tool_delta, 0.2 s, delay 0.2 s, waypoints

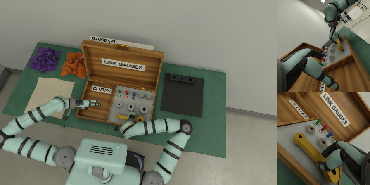R -47 1033 220, 1 100 0, 17 0 99, 16, tips 12 24 104, 17 52 105, 4 52 106. L -288 974 285, 37 93 9, -90 38 -21, 81, tips 13 10 103, 18 -89 104, 3 -90 105. Base. Camera 1107, 0 93 36, 100 0 0

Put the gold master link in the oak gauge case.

R500500506500499499485t501519494i500490497m500491496 L500500501499500499500i500500500 B499500500
